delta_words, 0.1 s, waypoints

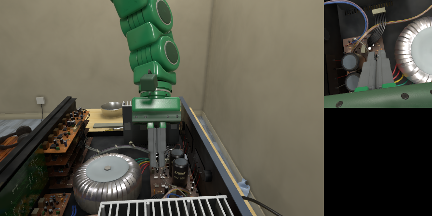R -4 246 356, 5 84 -54, -100 0 -9, 5. Camera 333, 1 36 93, 100 -2 0

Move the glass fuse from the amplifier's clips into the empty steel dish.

R left 1 up 6 away 2 tipaway 0 close 5
